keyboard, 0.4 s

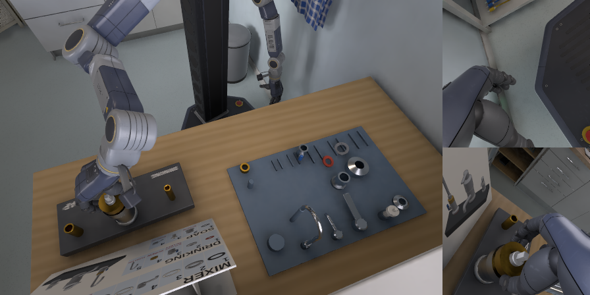R -254 557 183, 1 100 -1, -95 0 -32, 49, tips 15 15 125, 23 79 126, 7 79 126, -10 42 61, -21 41 55. L 246 1070 956, -28 87 40, -51 -49 71, 96, tips 15 12 123, 21 -106 124, 4 -106 125, -13 -107 122, -28 -104 102. Base. Camera 1505, 0 86 50, 100 0 0

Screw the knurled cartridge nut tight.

R> d1 e18 x14 thumb 0 -3 -1 index 0 1 -1 middle -1 2 0 ring 0 -1 1 little 0 -1 0
